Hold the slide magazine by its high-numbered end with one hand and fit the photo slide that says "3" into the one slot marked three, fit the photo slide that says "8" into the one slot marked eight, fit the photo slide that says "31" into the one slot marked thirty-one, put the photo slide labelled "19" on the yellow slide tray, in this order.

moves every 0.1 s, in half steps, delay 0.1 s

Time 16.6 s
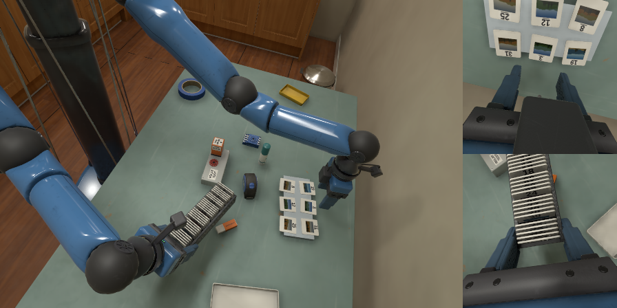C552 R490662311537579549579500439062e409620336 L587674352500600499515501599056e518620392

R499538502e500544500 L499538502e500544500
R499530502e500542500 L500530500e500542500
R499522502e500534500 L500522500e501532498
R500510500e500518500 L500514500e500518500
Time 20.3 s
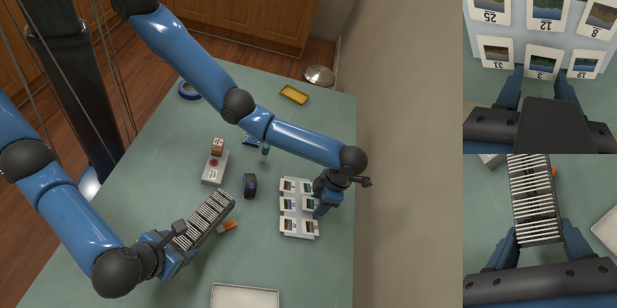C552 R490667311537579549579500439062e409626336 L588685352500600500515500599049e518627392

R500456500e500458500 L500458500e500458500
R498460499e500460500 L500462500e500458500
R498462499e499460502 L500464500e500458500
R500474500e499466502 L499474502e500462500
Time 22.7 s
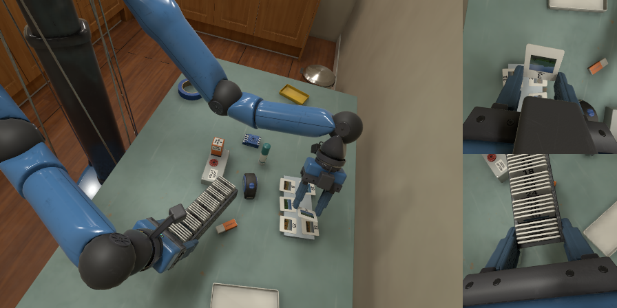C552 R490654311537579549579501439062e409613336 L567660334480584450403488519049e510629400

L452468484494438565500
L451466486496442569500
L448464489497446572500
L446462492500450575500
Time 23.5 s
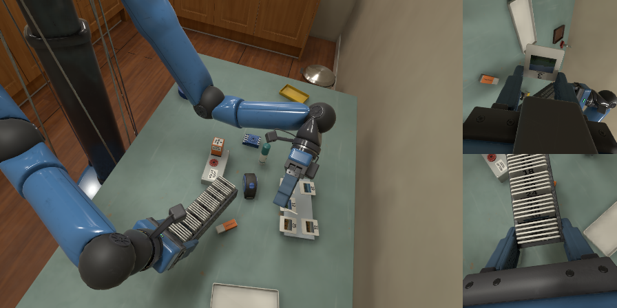C552 R490654311537579549579501439062e409613336 L544644329462550423477414455049e499641408

L443456513511474585500
L441456517515480586500
L440454520518486588500
L439454527520492589500
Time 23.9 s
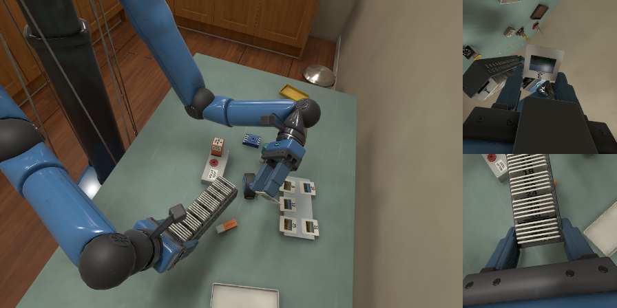C552 R490654311537579549579501439062e409613336 L532635331452529417542425449049e492646412

L437456530521496587500
L441464532522500581500
L448476531522504572500
L465506523514506551500
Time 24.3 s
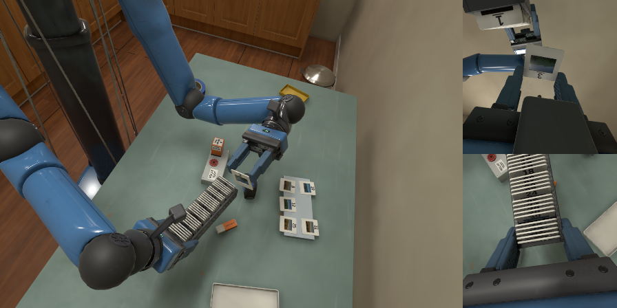C552 R490654311537579549579501439062e409613336 L518626337444508418578474443049e484651416

L481532513508504530500
L491536505
L497526501
L499514502
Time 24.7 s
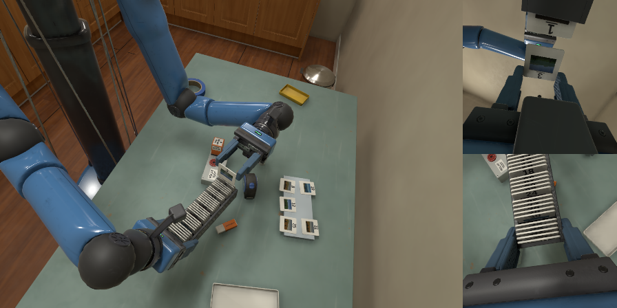C552 R490654311537579549579500439062e409613336 L513630341440499420580500440049e478653419

hold
hold
hold
hold
L500506500
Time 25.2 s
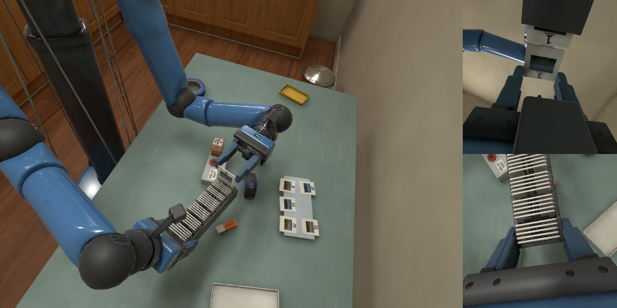C552 R490654311537579549579500439062e409613336 L513632341440499420580500440049e477654419

L500512500499502502500
L499518502
L499520502
L499520502
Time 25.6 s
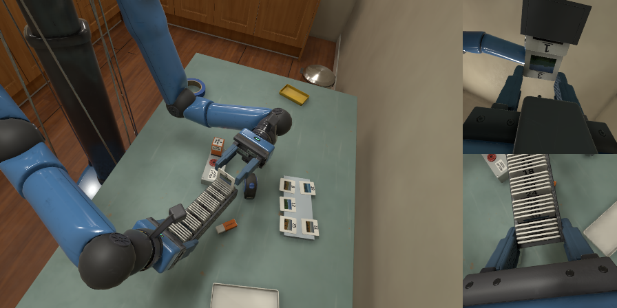C552 R490654311537579549579500439062e409613336 L513635341440498420580500440049e477654419

L500516500
L500516500
L500518500
L499518502
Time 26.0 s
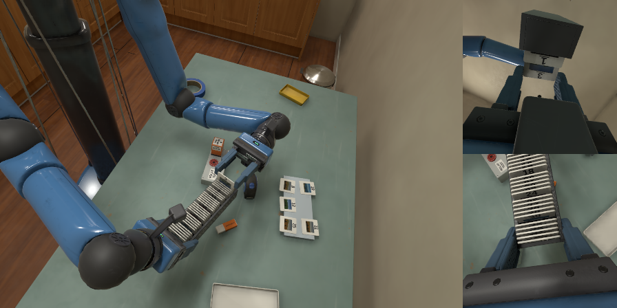C552 R490654311537579549579500439062e409613336 L513639341440498420580500440049e477654420

L499514502
L500508500
hold
hold
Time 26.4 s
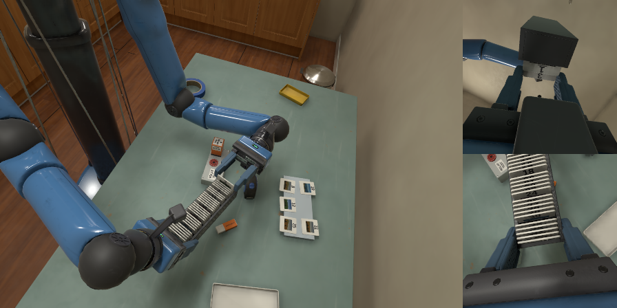C552 R490654311537579549579500439062e409613336 L513642341440498420580500440049e476654420

L497498501500500500510
L497498501498500499509
hold
hold
hold
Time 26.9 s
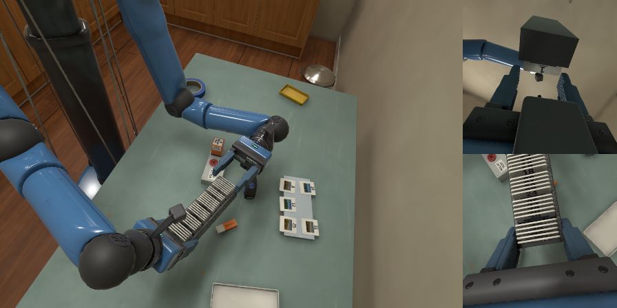C552 R490654311537579549579500439062e409613336 L513642341440498420580500440059e476654420

hold
hold
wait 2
L500486500500500500496
L500468500
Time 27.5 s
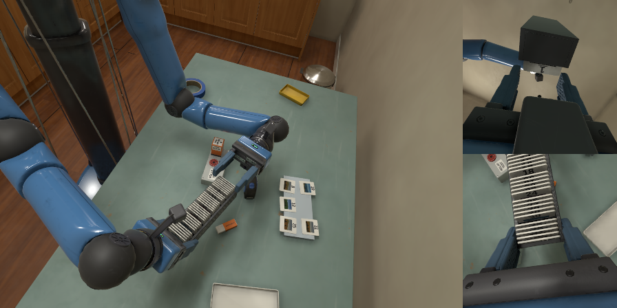C552 R490654311537579549579500439062e409613336 L513641341440498420580500440054e476654420

L500438500
L503418499498498495500
L511432494492496474500
L521462488486496454500
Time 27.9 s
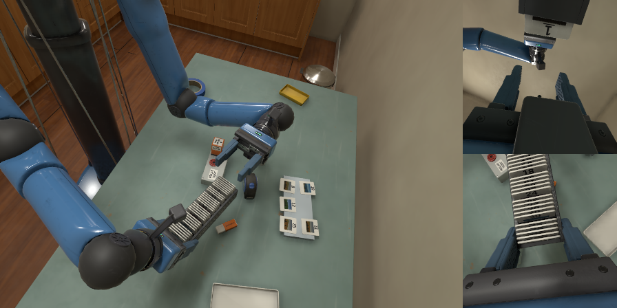C552 R490654311537579549579500439062e409613336 L514628341441500420580495441054e478653419

L530498483479498435500
L537526482476500420500
L543538485477502412500
L544538487478506410500
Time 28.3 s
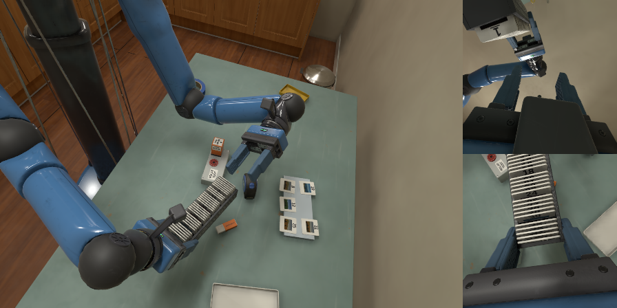C552 R490654311537579549579500439062e409613336 L521629337446517418565447446054e485650416

L541540493482514412500
L542540495483520413500
L542540500485524414500
L544542505490530413500
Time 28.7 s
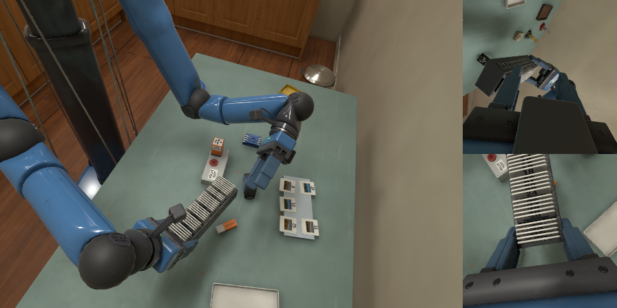C552 R490654311537579549579500439062e409613336 L531638335455539419510413452054e490648413

L542544509492534417500
L543542511492540417500
L542544515495546420500
L542544519499550422500
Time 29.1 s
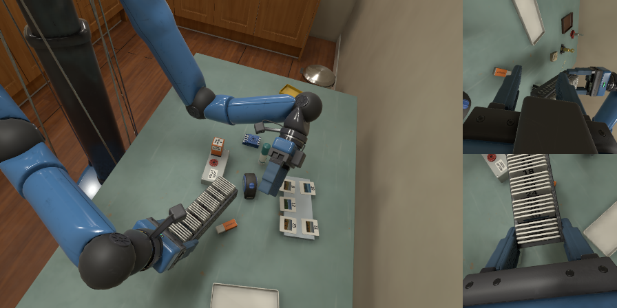C552 R490654311537579549579500439062e409613336 L539647337464557426452421462054e493645411

L542544524502554426500
L541544526503558428500
L542544528505562434500
L540544532507566437500
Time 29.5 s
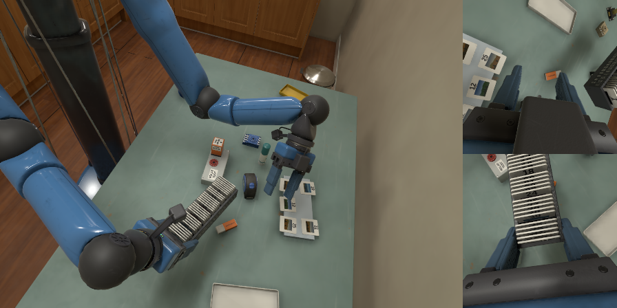C552 R490654311537579549579500439062e409613336 L550658342475577441405468498054e497643409

L539542536510568441500
L538542537513572444500
L539540540515576450500
L538538542517578455500
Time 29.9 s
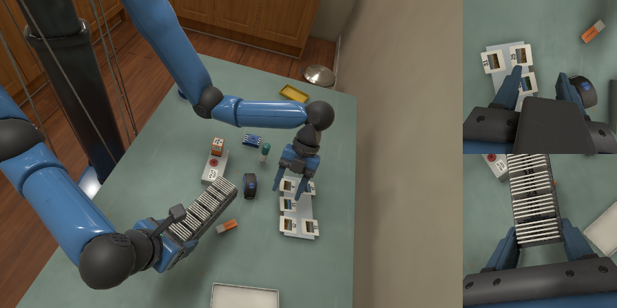C552 R490654311537579549579500439062e409613336 L558668350484590459413507548054e499641408

L537536544519580460500
L536536546521582464500
L535532547523584469500
L533530548523584473500
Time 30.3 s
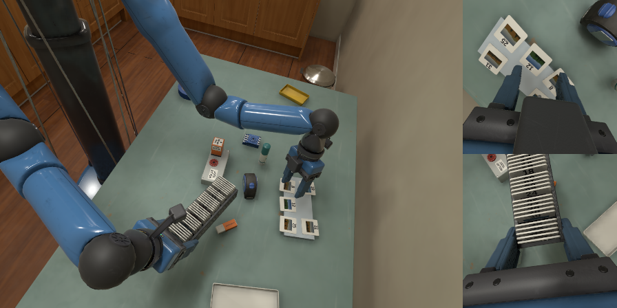C552 R490654311537579549579500439062e409613336 L566675359491597477453516587054e501639406

L528528544522576482500
L522528537521564488500
L516524523513542491500
L506518511506520496500
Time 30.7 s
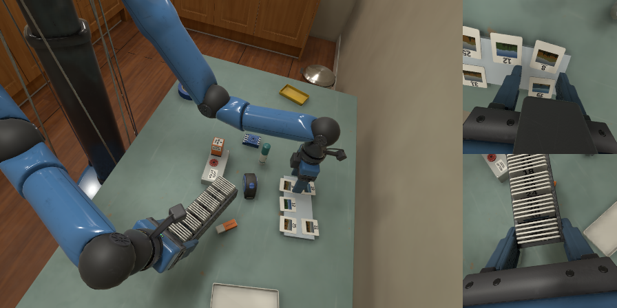C552 R490654311537579549579500439062e409613336 L572682369499600498514502599054e503637405

L500510504503506499500
hold
hold
L500498500
hold
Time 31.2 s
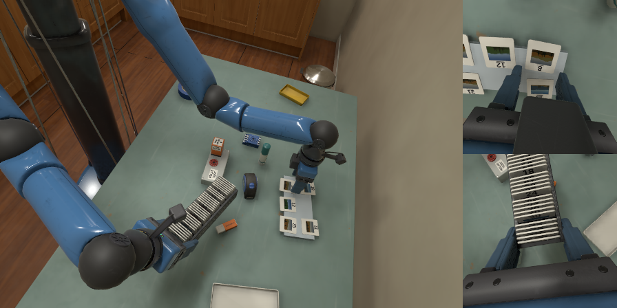C552 R490654311537579549579500439062e409613336 L573684370500600500519500598054e502637405

hold
L500512500
L500526500
L500528500
L500522500
